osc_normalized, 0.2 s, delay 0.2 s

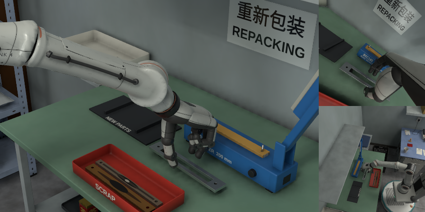R 596 -220 52, 1 -1 -100, 97 -25 1, 55, tips 21 29 177, 34 104 178, 9 105 178, -14 57 94, -30 55 84. Base. Camera -336 -787 791, 72 50 -48, 57 -82 0

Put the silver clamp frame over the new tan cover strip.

[0.000, -0.004, -0.048, 0.000, 0.000, 0.000, 0.20, 0.000, 0.000, 0.000, 0.000, 0.000, 0.000, 0.000, 0.000, 0.000, 0.000, 0.000, 0.000, 0.000, 0.000, 0.000, 0.000, 0.000, 0.000]
